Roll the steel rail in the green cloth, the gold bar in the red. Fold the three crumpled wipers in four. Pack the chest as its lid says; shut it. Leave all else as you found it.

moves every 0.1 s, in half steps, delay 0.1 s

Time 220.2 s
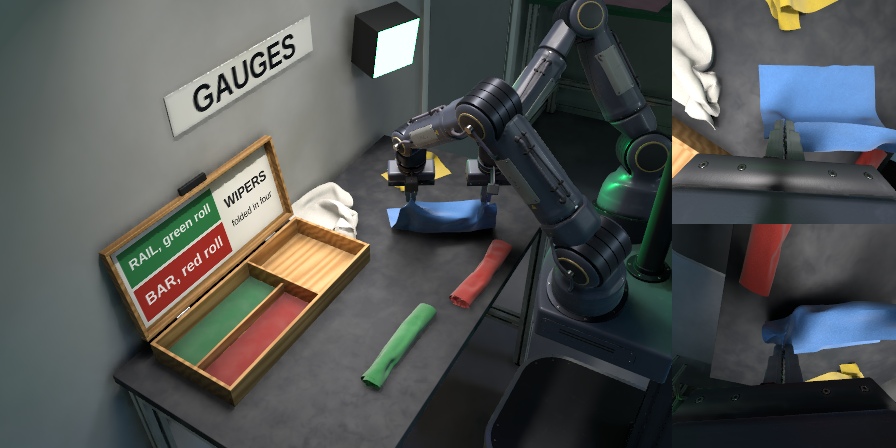C539 R582741569502595531400500507002e628636588 L535741573503595530600499493002e562639498

R499524467496500500500 L499522467496500500500
R499520471496500500500 L499520471496500500500
R500516478496500500500 L501516475495502503500
R502508486 L502510486496502502500
R502502495498500501500 L502502495
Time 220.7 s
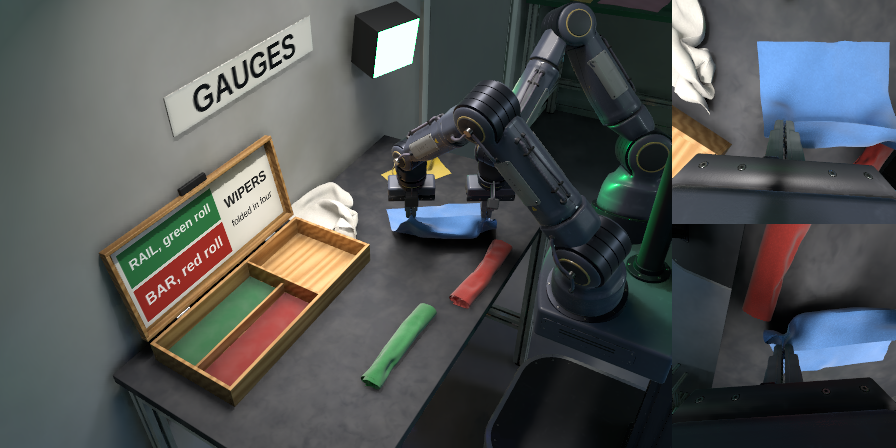C539 R581747562502596527400500508002e622639586 L535746566502596526600499493002e561639497

hold
hold
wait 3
R503500501 L501498502
hold
hold
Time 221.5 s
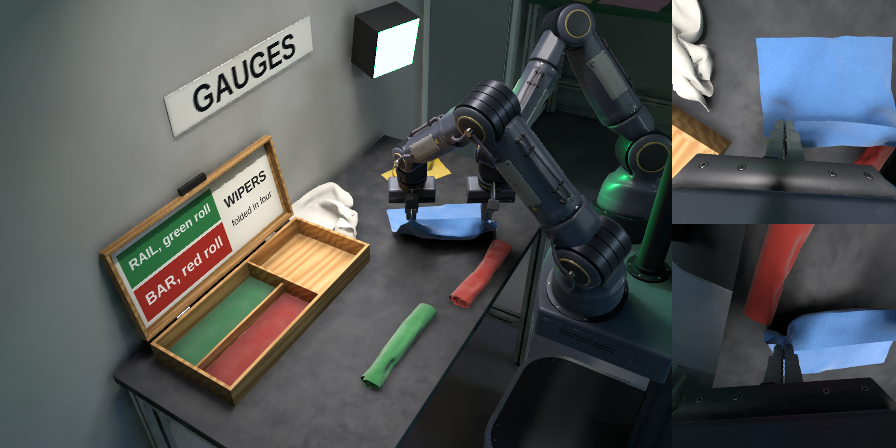C539 R581748561502597526400500508002e622639586 L535747565502597525600500492002e561639497

hold
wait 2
R497494513498498501500 L498494510497498499500
R495490525494496501500 L494490519494496501500
R493490535489494501500 L493490526489494501500
R491490540489494501500 L493490530489494501500
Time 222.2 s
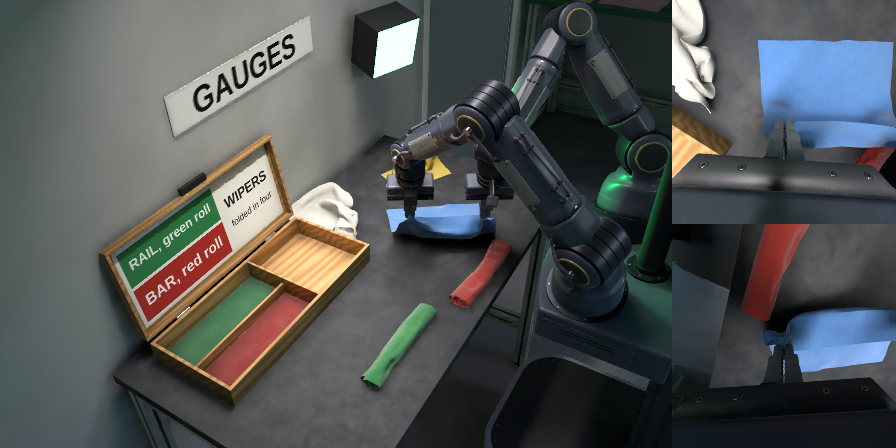C539 R580747563502597525400500507002e624639589 L534746566502597524600499493002e561640499

R492492542489494501500 L493492535489496501500
R494494541489494501500 L493494535489496501500
R496498542491496500500 L496498536492496502500
R499502543493496499500 L497504535492496502500
R501510542494498501500 L500510536494496501500
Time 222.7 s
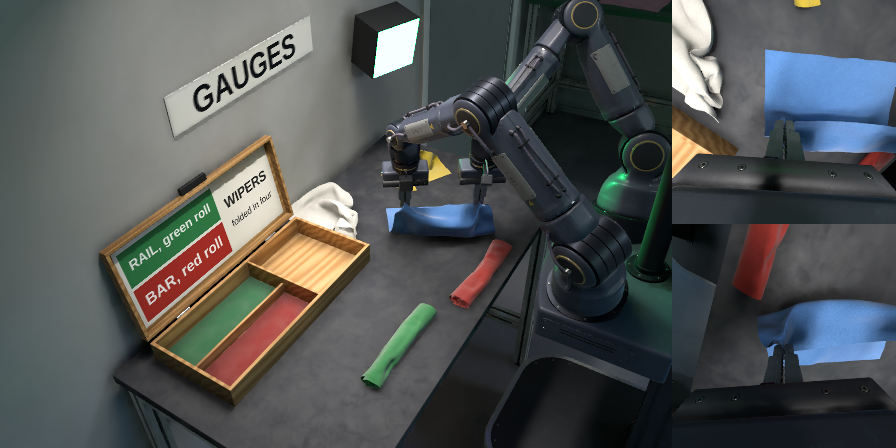C539 R578745575500599514400500502002e631639598 L532745576500599514600500498002e563644510

R502518544494498501500 L502518539494498501500
R504524545494498501500 L504524540494498501500
R504526543494496501500 L504528540493498499500
R503528541494498501500 L504528538494498501500
R502530539493498499500 L503530537494498501500
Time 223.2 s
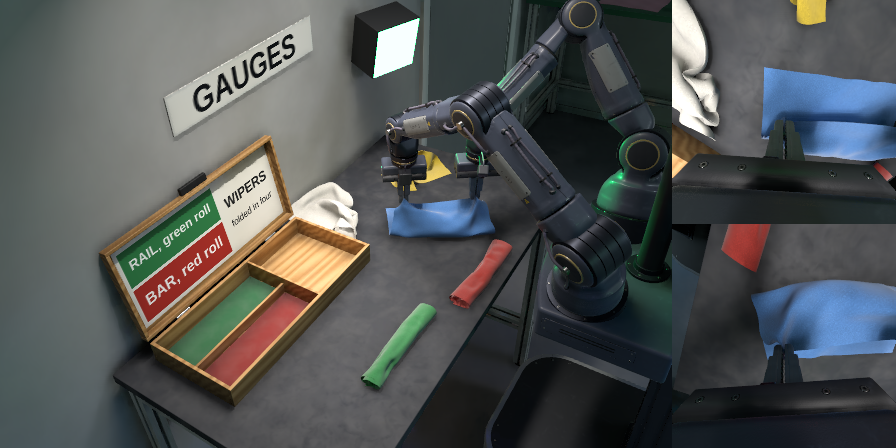C539 R578750587500600508400500499002e635642605 L532750586500600507600500501002e563652522

R504532538493498499500 L502532535496498500500
R502534539494498501500 L502536535496498500500
R502536535496498500500 L501536533496500500500
R499536530496498500500 L501536529496500500500
R499536521 L500534522
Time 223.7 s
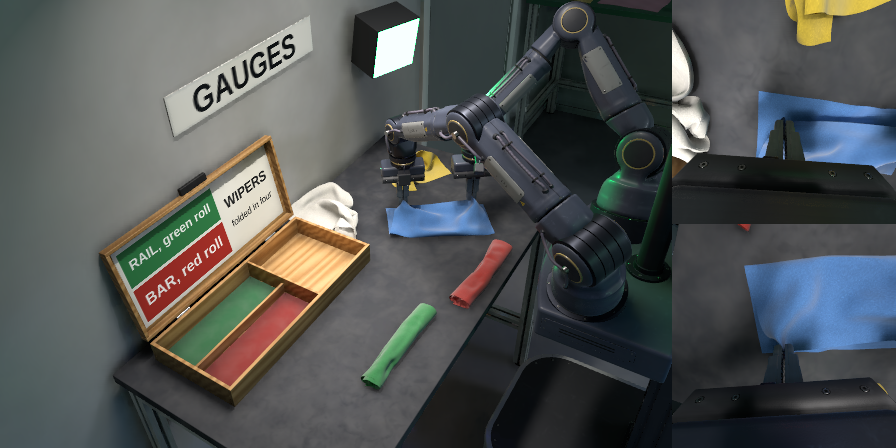C539 R579759597500600502400500498002e635649613 L532758596500600502600500502002e564665533

R501532515 L500532513
R502526508 L499528507
R502522504 L500522504
R500514500 L501512502
hold
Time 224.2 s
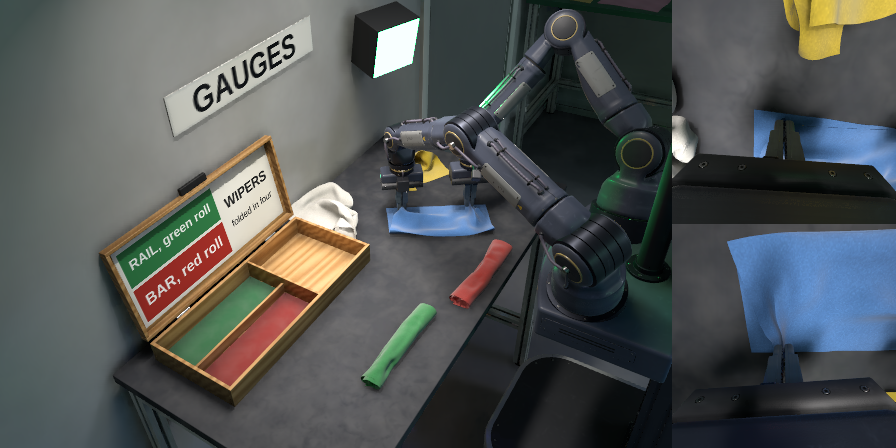C539 R579768602500600500400500497002e632654616 L532767600500600500600500502002e563673538

hold
L501498497498500501500
hold
R502500499500500500510 L501500497500500500510
hold
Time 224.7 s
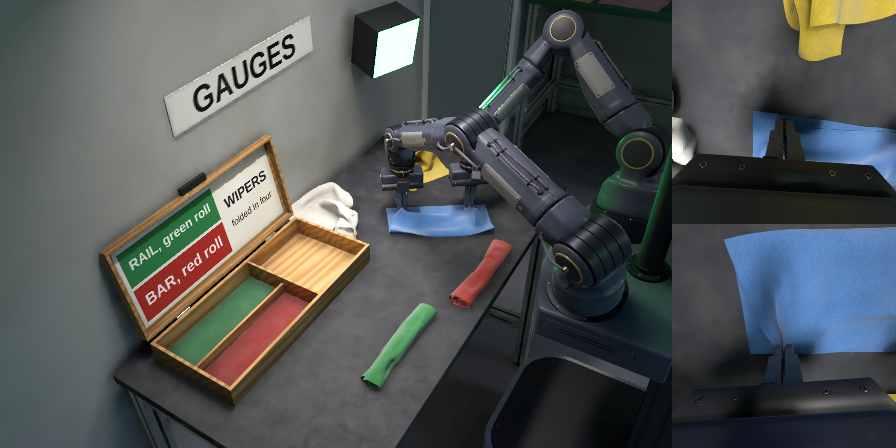C539 R578769602500600500400500497002e632655616 L532768601500600500600500503002e564674538

L501498497
hold
hold
hold
R504500498500500500510 L499498498500500500510
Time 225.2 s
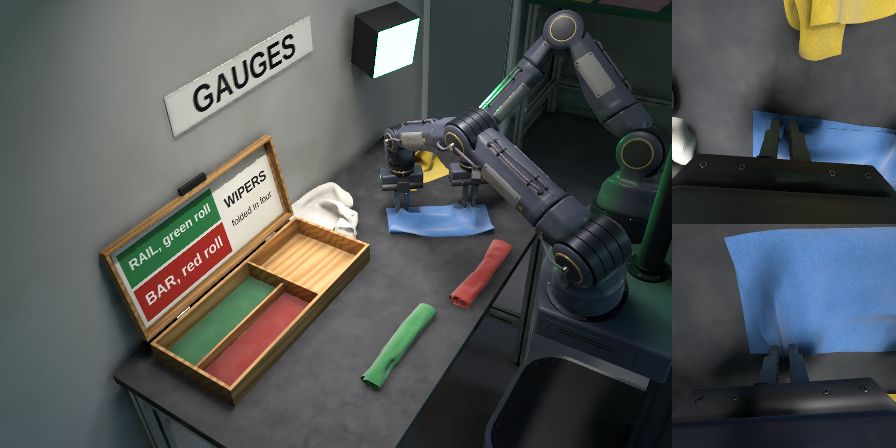C539 R578769602500600500400500497012e632655616 L532768601500600500600500503012e563674538

R508500498 L493498499
R513500498500500500510 L488498499500500500510
R515500499 L487498497
R514500497500500500510 L489498496500500500510
R513500498 L489498496
